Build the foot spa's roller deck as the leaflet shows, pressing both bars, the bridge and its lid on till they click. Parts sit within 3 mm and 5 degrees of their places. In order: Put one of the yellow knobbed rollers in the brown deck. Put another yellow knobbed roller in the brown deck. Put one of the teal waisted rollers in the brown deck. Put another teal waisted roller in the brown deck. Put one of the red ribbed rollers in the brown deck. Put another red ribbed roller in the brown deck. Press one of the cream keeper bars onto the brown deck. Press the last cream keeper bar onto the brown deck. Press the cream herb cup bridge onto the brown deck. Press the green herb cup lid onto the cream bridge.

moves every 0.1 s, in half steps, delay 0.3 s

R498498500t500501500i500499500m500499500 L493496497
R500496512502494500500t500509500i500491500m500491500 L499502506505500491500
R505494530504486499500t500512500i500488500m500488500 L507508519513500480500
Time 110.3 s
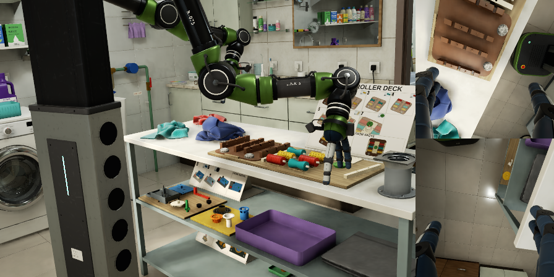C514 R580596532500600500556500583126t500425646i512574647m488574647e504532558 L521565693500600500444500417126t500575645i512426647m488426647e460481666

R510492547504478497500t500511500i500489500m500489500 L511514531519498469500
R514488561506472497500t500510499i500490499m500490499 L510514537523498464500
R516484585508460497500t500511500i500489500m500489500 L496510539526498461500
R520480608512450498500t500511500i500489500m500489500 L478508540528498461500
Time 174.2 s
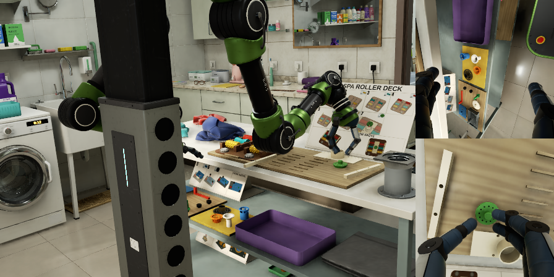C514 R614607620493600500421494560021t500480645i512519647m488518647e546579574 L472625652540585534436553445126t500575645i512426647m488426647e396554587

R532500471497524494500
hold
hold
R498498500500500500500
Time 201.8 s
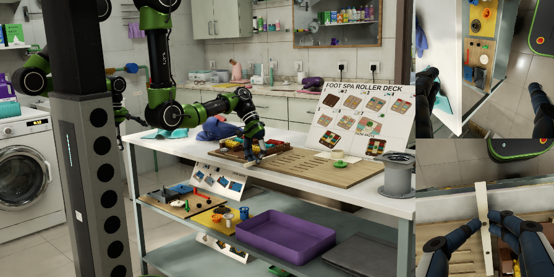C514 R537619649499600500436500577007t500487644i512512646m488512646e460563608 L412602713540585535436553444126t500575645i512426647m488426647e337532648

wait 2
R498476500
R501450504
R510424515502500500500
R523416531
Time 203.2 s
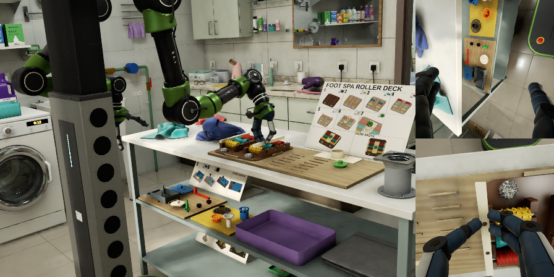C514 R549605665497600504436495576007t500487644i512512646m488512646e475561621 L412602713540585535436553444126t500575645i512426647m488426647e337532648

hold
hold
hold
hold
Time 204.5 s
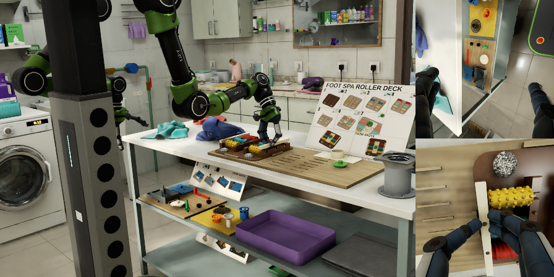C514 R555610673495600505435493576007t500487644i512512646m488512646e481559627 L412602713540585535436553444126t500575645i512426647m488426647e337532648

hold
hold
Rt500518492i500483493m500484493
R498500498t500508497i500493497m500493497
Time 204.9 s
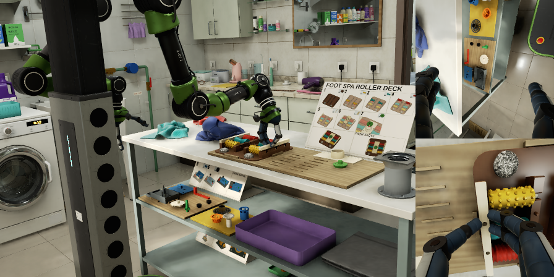C514 R555611673495600505435493576007t500488644i512512646m488512646e481559627 L412602713540585535436553444126t500575645i512426647m488426647e337532648

Rt500499500i500501500m500501500
R498498498t500498500i500502500m500502500
R498486500t500498500i500503500m500503500
R502474500t500497500i500504500m500503500
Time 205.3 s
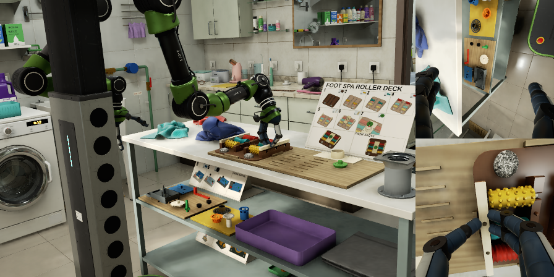C514 R555611673495600505435493576008t500487644i512512646m488512646e481559627 L412602713540585535436553444126t500575645i512426647m488426647e337532648

R523474504497500496500
R543482505493500493500i500504500m500503500
R548496506491500491500t500498500
R537504506493500493500m500502500
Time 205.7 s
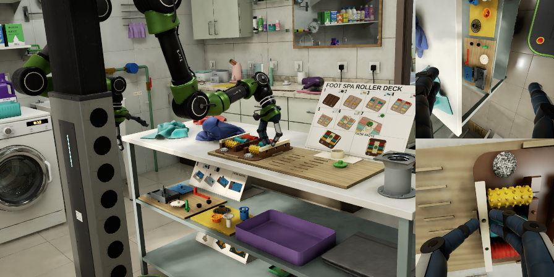C514 R555609673495600505435493576014t500484645i512515646m488515646e481559627 L412602713540585535436553444126t500575645i512426647m488426647e337532648

R521518503
R508526501t500499500m500501500
R500532498500500498500t500499501
R498536498i500501501
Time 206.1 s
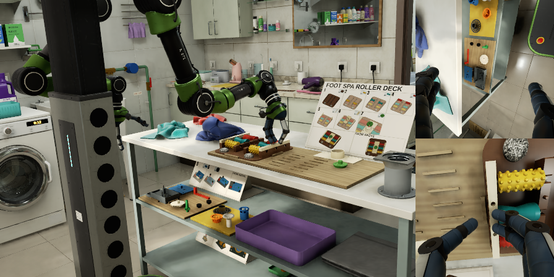C514 R562608674499600500435499576020t500481645i512519646m488518646e486558630 L413602713540585535436553444126t500575645i512426647m488426647e337532648

R499536496m500502502
R501532496i500503503m500504503
R503520493i500504504
R503508493m500506504
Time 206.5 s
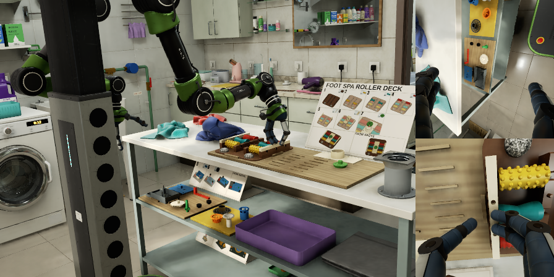C514 R562609675500600501435499576019t500480646i512517644m488516644e487557631 L411602713540585535436553444126t500575645i512426647m488426647e337532648

R501494494i500505505
R499486496m500506504
R498486498i500503503
Rm500501500
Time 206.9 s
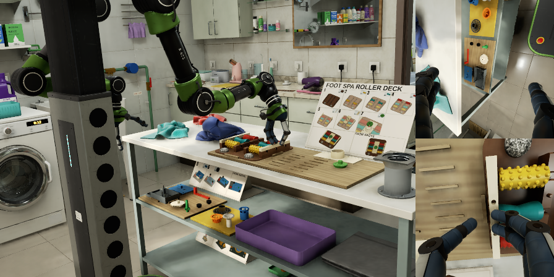C514 R563609674500600501435499576021t500480646i512518646m488517646e487557631 L412602713540585535436553444126t500575645i512426647m488426647e337532648

Ri500499499m500498499
Ri500498498m500497498
Ri500498498
R500498498
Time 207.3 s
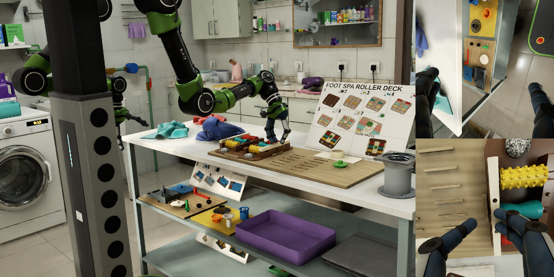C514 R563607674500600500435500576024t500480646i512522649m488522648e486557631 L413602713540585535436553444126t500575645i512426647m488426647e337532648

hold
R513498492t500492500i500507500m500508500
R536498482t500484500i500516500m500516500
R568496467t500484500i500516500m500515500
R598494454
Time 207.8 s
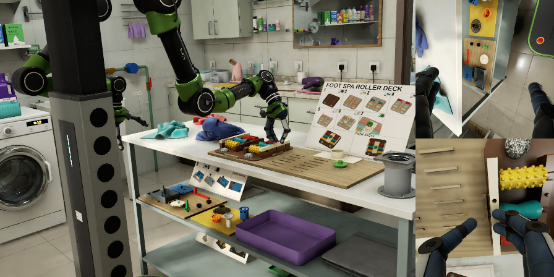C514 R563607674500600500435500576022t500480646i512519647m488519647e486557631 L412602713540585535436553444126t500575645i512426647m488426647e337532648

R617494445
R624494441t500499500
R626494439500498498500m500501500
R626492439
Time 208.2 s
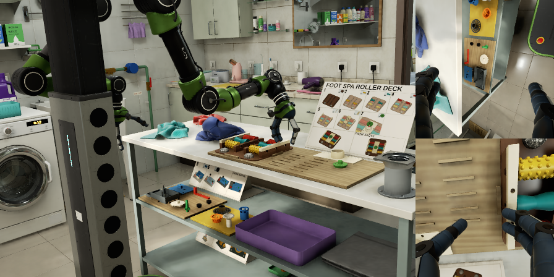C514 R572606670500600500435500576053t500464646i512535647m488534647e492556632 L412602713540585535436553444126t500575645i512426647m488426647e337532648

R620490440500498498500
R611490446
R594492454
R577494463
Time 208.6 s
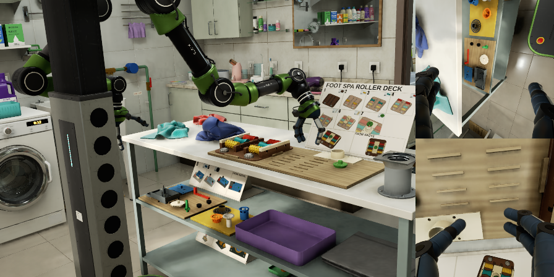C514 R594606660499600500434500576056t500463646i512536647m488535647e506549633 L413602713540585535436553444126t500575645i512426647m488426647e337532648

R552496473
hold
R507496495
hold
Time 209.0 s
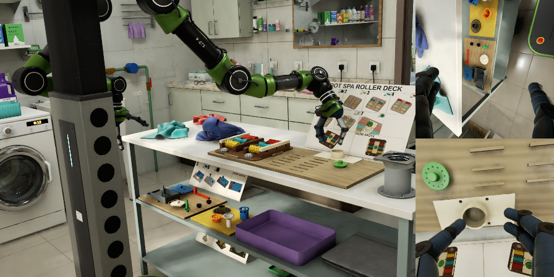C514 R611605652499600500434500575056t500463646i512536647m488536647e520539633 L413602713540585535436553444126t500575645i512426647m488426647e337532648

hold
hold
hold
hold
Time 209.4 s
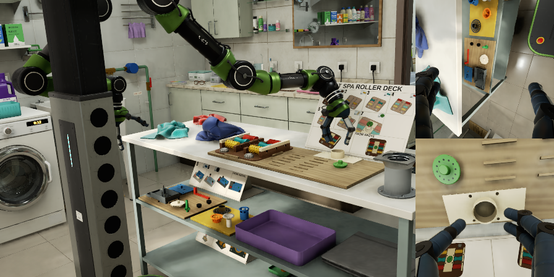C514 R615605650500600500434500575056t500463646i512536647m488536647e523537633 L413602713540585535436553444126t500575645i512426647m488426647e337532648

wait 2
R496516501
R498536500
R498550500500498500500
R498552500
R498542498
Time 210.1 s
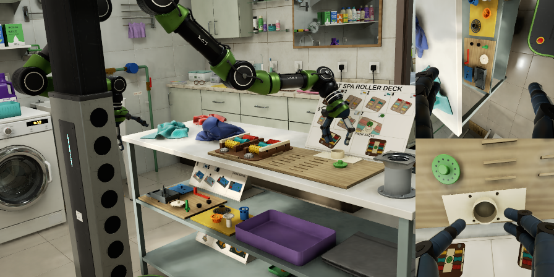C514 R615606650500600500434500575056t500463646i512536647m488536647e523537633 L413602713540585535436553444126t500575645i512426647m488426647e337532648

R498532498
R498516498
R498506500
hold
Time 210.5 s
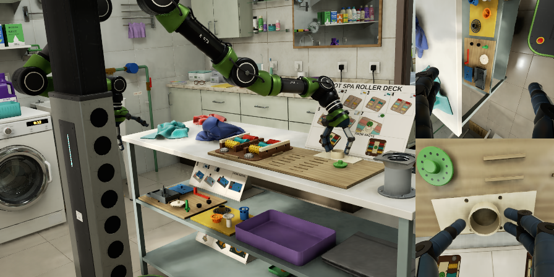C514 R615615650500600500433500575056t500463646i512536647m488536647e526535634 L413602713540585535436553444126t500575645i512426647m488426647e337532648

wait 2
Rt500505500i500494500m500495500
R498500500
Rt500505500m500495500
Rt500505500i500494500m500495500
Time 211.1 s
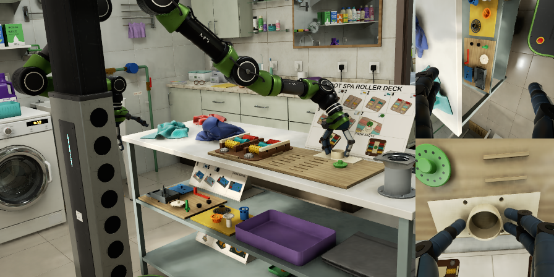C514 R615616650500600500433500575056t500463646i512536647m488536647e526534634 L413602713540585535436553444126t500575645i512426647m488426647e337532648

Rt500500499i500494500m500494500
Rt500501500i500499500m500499500
R498498498t500513497i500491498m500491498
R498494498t500527492i500482495m500483495
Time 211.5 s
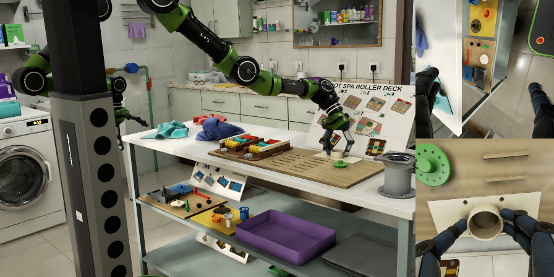C514 R615617650500600500433500575045t500468646i512530647m488531647e527533634 L413602713540585535436553444126t500575645i512426647m488426647e337532648

R498474498t500534486i500475491m500475491
R496450501t500532487
R487420508i500473490m500473490
R471408519500494500500
R447424535500474500500m500473491
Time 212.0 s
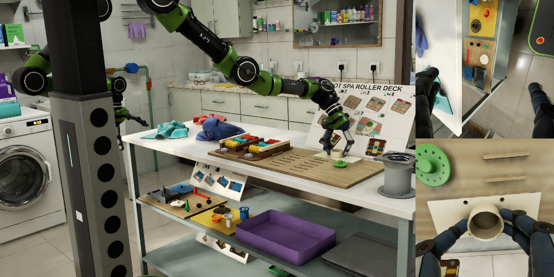C514 R615616650500600500433500575041t500470645i512529647m488529647e526534634 L413602713540585535436553444126t500575645i512426647m488426647e337532648

R425456549500452500500
R406484560500438500500
R395494568500432500500
R390498573500432500500
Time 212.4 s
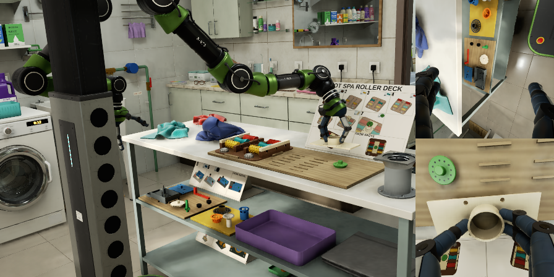C514 R612602652500600500430500572041t500471644i512529647m488529647e519540633 L413602713540585535436553444126t500575645i512426647m488426647e337532648

R387498575500432502500
R389498575500432502500
R389498575500434502500
R388500573502434500500
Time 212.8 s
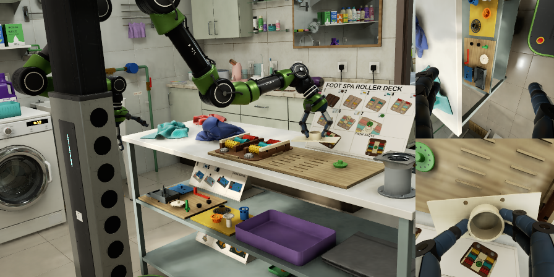C514 R595600663501600500409501541041t500471644i512529647m488529647e502551631 L412602713540585535436553444126t500575645i512426647m488426647e337532648

R388500573502434500500
R388500573502432500500
R388498573500432502500
R389498575500434502500
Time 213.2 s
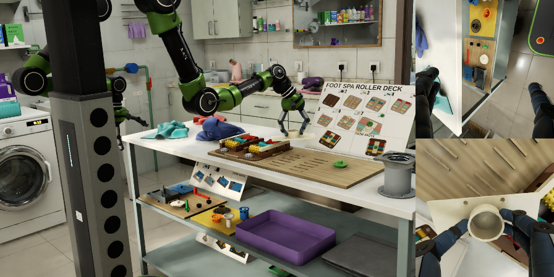C514 R576600676500600500400500503041t500471644i512529647m488529647e488557628 L412602713540585535436553444126t500575645i512426647m488426647e337532648

R394498572500436502500
R410502559502442502500
R430506546502452502500
R451514532502468502500
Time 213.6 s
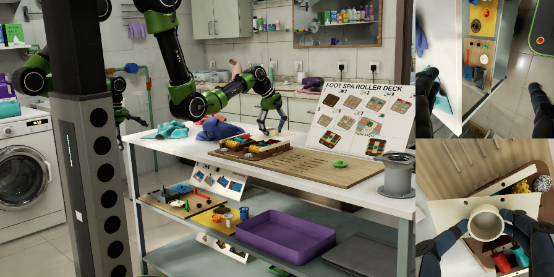C514 R557600689500600500407500464041t500471644i512529647m488529647e478560625 L412602713540585535436553444126t500575645i512426647m488426647e337532648

R463522522500482502500
R478520514
hold
hold
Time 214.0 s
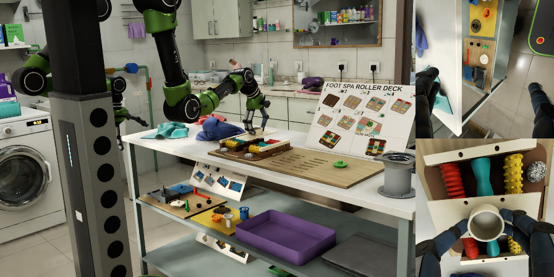C514 R544601698500600500422500438041t500471644i512529647m488529647e474561623 L412602713540585535436553444126t500575645i512426647m488426647e337532648

hold
hold
hold
hold
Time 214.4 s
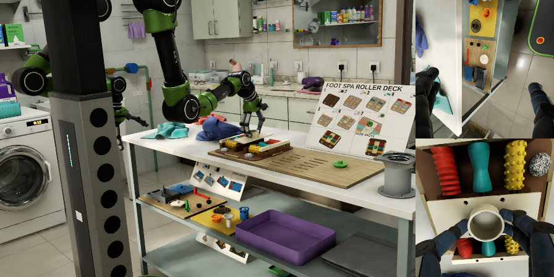C514 R541604700500600500424500435041t500471644i512529647m488529647e473561623 L412602713540585535436553444126t500575645i512426647m488426647e337532648

hold
R500498498
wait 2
R500506498498498500500
R502512498
R502518498498498500500
R502522498
R500524500
R500526500
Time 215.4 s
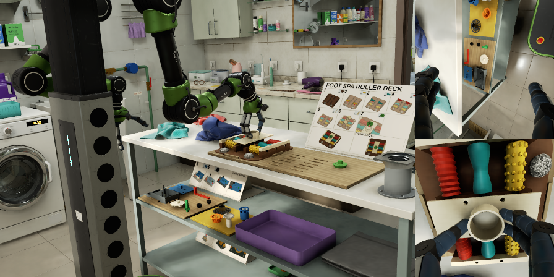C514 R542605699499600499424499435041t500471644i512529647m488529647e473561623 L412602713540585535436553444126t500575645i512426647m488426647e337532648

R498528498
R498530498
R498530498
hold
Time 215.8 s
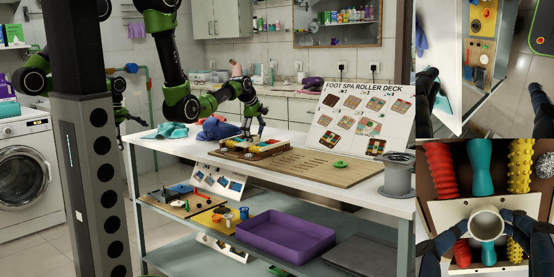C514 R542609699499600499425499434041t500471644i512529647m488529647e473561623 L412602713540585535436553444126t500575645i512426647m488426647e337532648

R500518498498500502500
R500510498
R498500498
R498494498
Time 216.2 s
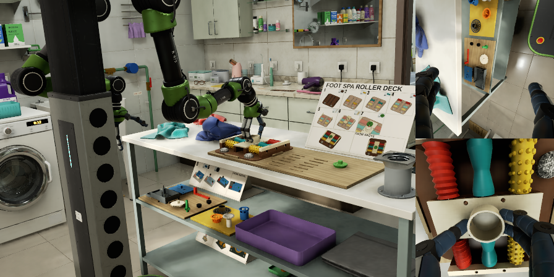C514 R542610699500600500425500434040t500471644i512529646m488529646e474561623 L412602712540585535436553444126t500575645i512426647m488426647e337532648

R498492498
hold
hold
hold
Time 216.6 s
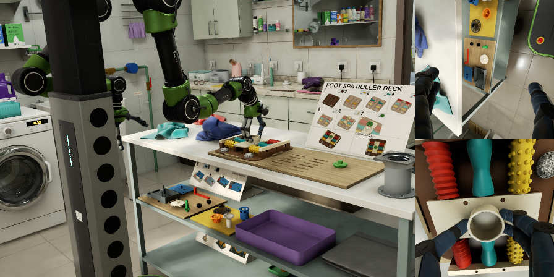C514 R542609699499600499425498434041t500471644i512529646m488529646e474561623 L412602713540585535436553444126t500575645i512426647m488426647e337532648

R498496498t500516495i500486497m500486497
Rt500500499i500499500m500499500
Rt500499500i500501500m500501500
R500492498t500498500i500503500m500503500
R501474496500502500500t500498500i500503500m500504500
R508456489500504500500t500496501i500505500m500505500
R531452465500512500500t500495501
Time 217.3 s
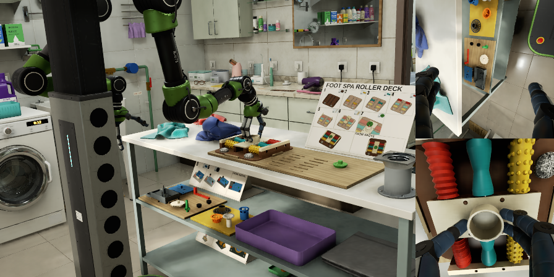C514 R542609699499600499425498434044t500468644i512530647m488530647e473561623 L412602713540585535436553444126t500575645i512426647m488426647e337532648

R555460438500522500500t500497501m500502500
R575478415500530500500
R586490403500534500500
R589498400500534498500
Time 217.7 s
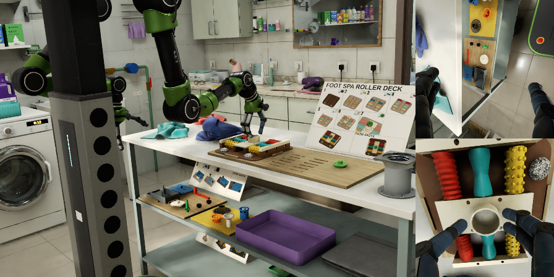C514 R543603698499600499423499436053t500465645i512534647m488535647e474561623 L412602713540585535436553444126t500575645i512426647m488426647e337532648

R591498400500532498500
R589500400500530498500
R589498400498530498500
R589498400498530498500
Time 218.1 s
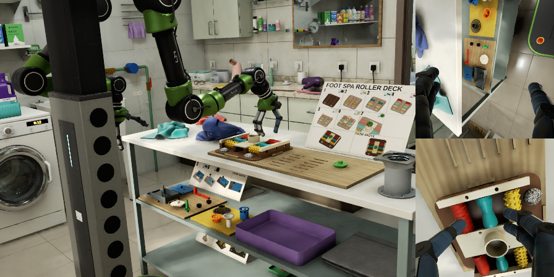C514 R557600683499600500413499451055t500463645i512535647m488536647e476561621 L412602713540585535436553444126t500575645i512426647m488426647e337532648

R589498400500530498500
R589500398500528498500
R589500398500526498500
R589498398500528498500
